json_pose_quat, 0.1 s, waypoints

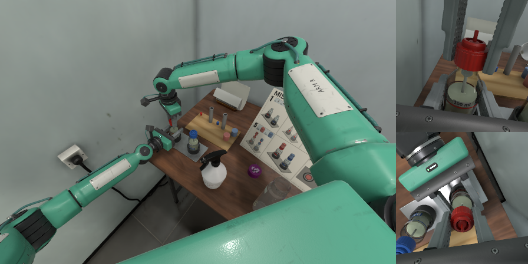R 659 -78 131, 1 0 -100, 96 26 1, 33. L 670 -95 71, 58 -80 -13, -81 -59 0, 45. Base. Head -18 49. Camera 130 -24 669, 62 -20 -76, -31 -95 0
{"right": {"position": [0.659, -0.078, 0.131], "rotation": [0.002, 0.607, 0.795, 0.003], "gripper": 0.033}, "left": {"position": [0.670, -0.095, 0.071], "rotation": [0.299, 0.668, -0.343, 0.589], "gripper": 0.045}, "base": [0.000, 0.000, 0.000], "head": [-0.319, 0.861]}

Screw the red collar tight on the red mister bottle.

{"right": {"position": [0.658, -0.080, 0.130], "rotation": [0.004, 0.786, 0.618, -0.002], "gripper": 0.000}, "left": {"position": [0.671, -0.094, 0.071], "rotation": [0.299, 0.669, -0.341, 0.589], "gripper": 0.036}, "base": [0.000, 0.000, 0.001], "head": [-0.316, 0.860]}
